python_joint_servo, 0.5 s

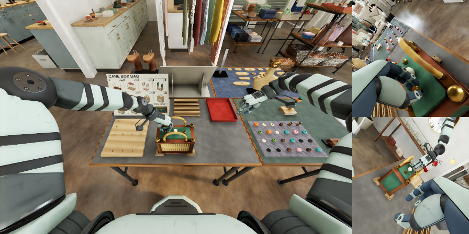R joints 127 44 23 65 11 -83 -122, 515 -329 252, -2 17 -98, -12 98 17, 18, tips 13 18 104, 13 61 106, 5 36 62, -8 34 56. L joints 128 19 27 102 -5 -28 -84, 470 53 162, 0 0 -100, -2 100 0, 8, tips 12 -30 104, 20 -49 104, 4 -50 105, -9 -36 47. Torso joints 745. Base. Head 0 50. Camera 132 -2 681, 64 0 -77, 0 -100 0
right.servo_j([2.225, 0.769, 0.402, 1.137, 0.193, -1.455, -2.123])
right.gripper.move(0.018)
right.move_thumb(0.013, 0.018, 0.104)
right.move_index(0.013, 0.061, 0.106)
right.move_middle(0.005, 0.036, 0.062)
right.move_ring(-0.008, 0.034, 0.056)
left.servo_j([2.226, 0.326, 0.474, 1.789, -0.088, -0.482, -1.458])
left.gripper.move(0.008)
left.move_thumb(0.012, -0.030, 0.104)
left.move_index(0.020, -0.049, 0.104)
left.move_middle(0.004, -0.050, 0.105)
left.move_ring(-0.009, -0.036, 0.047)
torso.move(0.745)
base.move(0.000, 0.000, 0.000)
head.move(-0.001, 0.879)

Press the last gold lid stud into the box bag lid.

right.move_thumb(0.013, 0.018, 0.105)
right.move_ring(-0.008, 0.034, 0.055)
left.servo_j([2.221, 0.326, 0.471, 1.792, -0.090, -0.474, -1.462])
left.gripper.move(0.000)
left.move_thumb(0.014, -0.046, 0.097)
left.move_index(0.018, -0.042, 0.102)
left.move_middle(0.004, -0.041, 0.100)
left.move_ring(-0.009, -0.035, 0.047)
head.move(0.001, 0.879)
